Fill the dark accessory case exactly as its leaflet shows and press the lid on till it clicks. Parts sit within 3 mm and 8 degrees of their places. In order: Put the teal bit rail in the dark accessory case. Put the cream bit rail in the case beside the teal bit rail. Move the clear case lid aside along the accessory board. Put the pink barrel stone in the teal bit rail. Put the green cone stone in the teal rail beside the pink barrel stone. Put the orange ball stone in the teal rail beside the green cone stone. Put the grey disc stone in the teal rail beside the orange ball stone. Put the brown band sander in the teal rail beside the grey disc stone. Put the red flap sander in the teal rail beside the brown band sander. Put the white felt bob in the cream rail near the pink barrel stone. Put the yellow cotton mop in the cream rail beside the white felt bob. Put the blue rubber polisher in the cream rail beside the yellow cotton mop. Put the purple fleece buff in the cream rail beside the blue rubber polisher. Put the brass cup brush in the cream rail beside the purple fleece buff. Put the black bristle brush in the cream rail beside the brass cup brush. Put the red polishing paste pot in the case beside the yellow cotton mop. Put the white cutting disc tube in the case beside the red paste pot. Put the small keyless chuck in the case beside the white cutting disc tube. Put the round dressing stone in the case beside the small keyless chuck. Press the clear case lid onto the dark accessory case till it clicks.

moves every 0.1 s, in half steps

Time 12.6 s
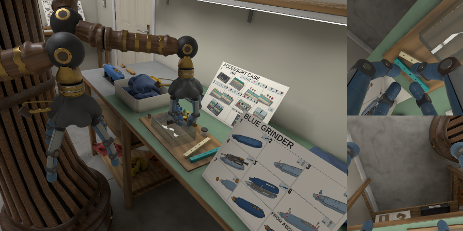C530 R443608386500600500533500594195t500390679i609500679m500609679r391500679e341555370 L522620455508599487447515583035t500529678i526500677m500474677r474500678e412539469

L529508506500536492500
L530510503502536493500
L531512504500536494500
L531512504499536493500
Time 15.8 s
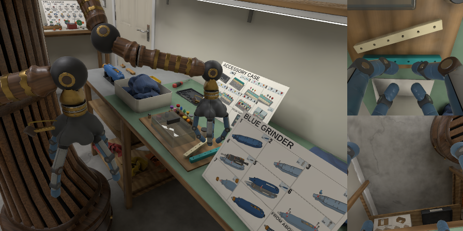C530 R443623386500600500533500594195t500390679i609500679m500609679r391500679e341569370 L549641456511598483522514596039t500530679i529500679m500470678r471500679e439552482

R498540504e504540499 Le502530490
R500540503e504540499 Le502530490
R499540501e506540500 Le502530490
R499540501e503542500 Le502528490
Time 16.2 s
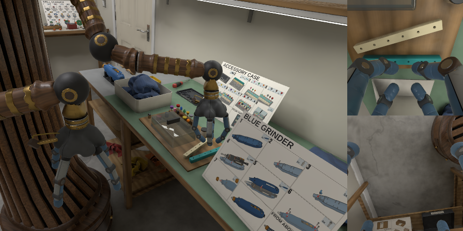C530 R443632386500600500533500594195t500390679i609500679m500609679r391500679e341578370 L549641456511598483522514596039t500530679i529500679m500470678r471500679e438560479

R497540503e504542499 Le505528490
R498538504e504542499 Le505530490
R500534503e506542497 Le505530490
R499532501e507540499 Le505526490
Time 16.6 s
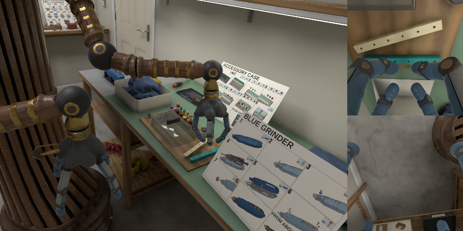C530 R443641386500600500533500594195t500390679i609500679m500609679r391500679e341588370 L549640456511598483522514596039t500530679i529500679m500470678r471500679e437567477

R499528501e504534499 Le506522492
R498524504e504528499 Le506516495
R498522504e504522499 L500500503e507514496
R499518501e504518499 Le506510497
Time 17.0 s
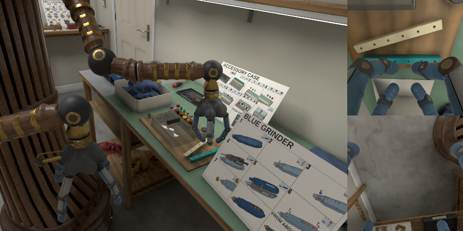C530 R443647386500600500533500594195t500390679i609500679m500609679r391500679e341594370 L549640456511598483522514596039t500530679i529500679m500470678r471500679e437572475

R499512501e503514500
R499508501e504508502 L497500503
hold
hold
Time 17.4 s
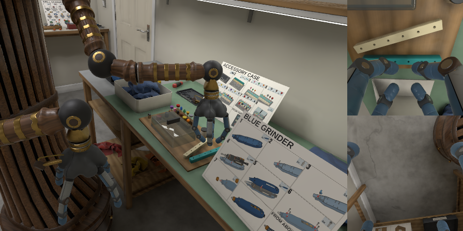C530 R443649386500600500533500594195t500390679i609500679m500609679r391500679e341596370 L549641456511598483522514596039t500530679i529500679m500470678r471500679e437573474

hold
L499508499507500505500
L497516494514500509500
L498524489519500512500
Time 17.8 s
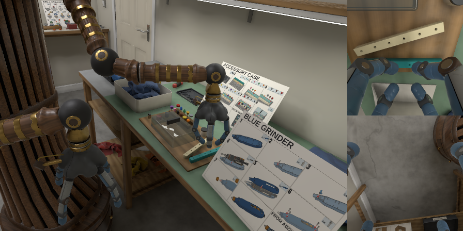C530 R443649386500600500533500594195t500390679i609500679m500609679r391500679e341596370 L549643455506599490522509597039t500530679i529500679m500470678r471500679e440572475

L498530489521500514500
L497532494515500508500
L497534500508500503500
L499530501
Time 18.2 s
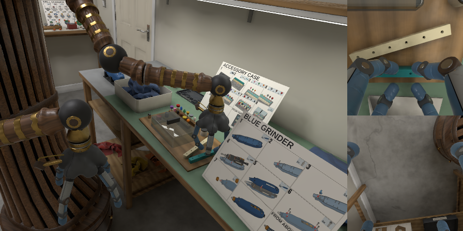C530 R443649386500600500533500594195t500390679i609500679m500609679r391500679e341596370 L549651454500600501522500598039t500530679i529500679m500470678r471500679e447568477

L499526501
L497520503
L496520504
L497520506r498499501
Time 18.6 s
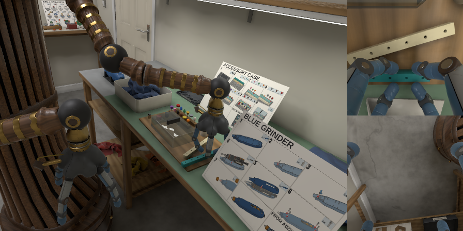C530 R443649386500600500533500594195t500390679i609500679m500609679r391500679e341596370 L549653453501600500522500598038t500530679i529500679m501472677r472502677e448569478

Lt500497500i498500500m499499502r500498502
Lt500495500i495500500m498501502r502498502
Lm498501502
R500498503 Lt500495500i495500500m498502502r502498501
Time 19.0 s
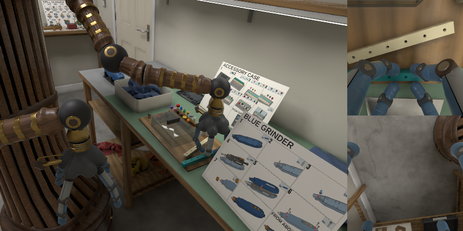C530 R443649385500600500533500594195t500390679i609500679m500609679r391500679e341596370 L549653453502600499522500598031t500525679i525500679m502474677r475502678e448569478

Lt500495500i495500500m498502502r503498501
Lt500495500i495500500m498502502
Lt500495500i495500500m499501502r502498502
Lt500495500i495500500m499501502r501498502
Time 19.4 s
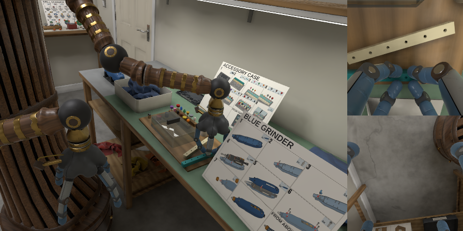C530 R443649386500600500533500594195t500390679i609500679m500609679r391500679e341596370 L549653453501600499522500598017t500518679i520500679m501481676r481501676e448569478

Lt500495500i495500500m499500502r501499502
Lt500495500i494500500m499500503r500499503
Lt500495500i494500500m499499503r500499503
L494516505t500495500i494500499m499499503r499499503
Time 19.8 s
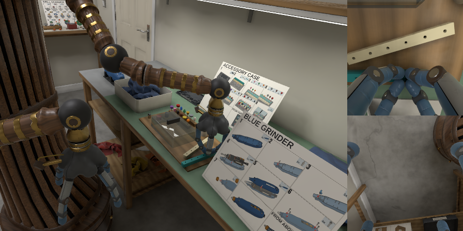C530 R443649386500600500533500594195t500390679i609500679m500609679r391500679e341596370 L549653453501600499521500598007t500513679i514500680m501486676r486501676e448569478

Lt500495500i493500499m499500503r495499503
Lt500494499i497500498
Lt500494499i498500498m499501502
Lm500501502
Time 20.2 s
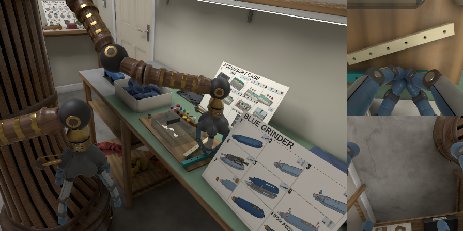C530 R443649386500600500533500594195t500390679i609500679m500609679r391500679e341596370 L549653453501600500521500598000t500510680i514500680m500490677r486500677e448569478

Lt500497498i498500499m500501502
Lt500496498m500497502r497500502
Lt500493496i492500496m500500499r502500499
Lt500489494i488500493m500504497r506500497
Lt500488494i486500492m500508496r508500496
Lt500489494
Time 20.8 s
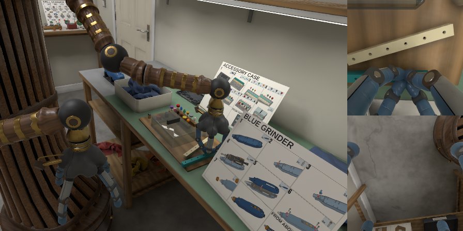C530 R443649386500600500533500594195t500390679i609500679m500609679r391500679e341596370 L549653454501600500521500598000t500508680i513499679m500491676r487500676e448569478

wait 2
L496504501
L494492503m500506497
L496480501t500498496i494501495m500500498r501500498
L494470500t500513501i507501499m500488501r491500501e499488487
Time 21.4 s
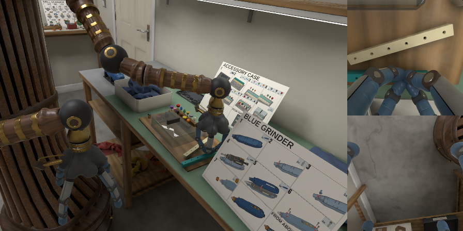C530 R443649385500600500533500594195t500390679i609500679m500609679r391500679e341596370 L549652453500600500522500598000t500508679i513499679m500491676r486500676e447569478

L492468497t500520500i516501500m500480503r485500503
L489470494t500518501i516500501r486500503
L486476491t500511499m500488502
L481484488
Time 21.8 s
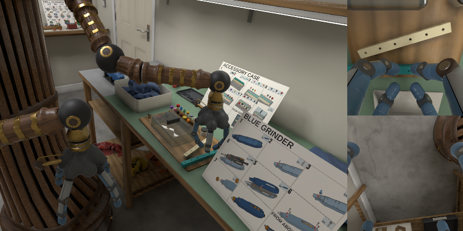C530 R443649386500600500533500594195t500390679i609500679m500609679r391500679e341596370 L547646452501600500522500598036t500528679i528500679m500472679r472500679e444568474

L479490486t500502500
L482494486
hold
L496498501
